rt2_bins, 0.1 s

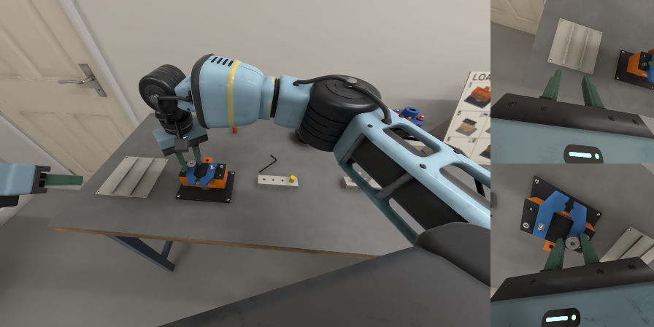R 540 54 105, 0 1 -100, -35 94 1, 31. L 498 313 160, 57 -15 -81, -26 -97 -1, 38. Base. Head -14 47. Camera 193 -19 446, 66 -16 -73, -24 -97 0

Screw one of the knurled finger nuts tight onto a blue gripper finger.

0 128 128 128 128 127 161 184 128 128 128 128 128 128 167 128 128 128 128 128
